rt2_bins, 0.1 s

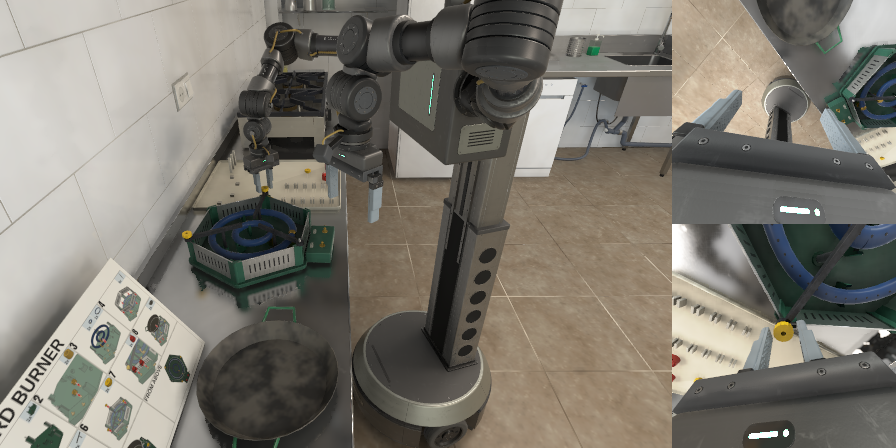R 526 -295 124, 0 0 -100, 90 43 0, 35. L 418 323 384, 0 0 -100, 38 -93 0, 110. Base. Camera 643 986 790, -23 -81 -54, -96 28 -1

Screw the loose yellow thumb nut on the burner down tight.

0 128 128 128 128 128 129 254 128 128 128 128 128 128 0 128 128 128
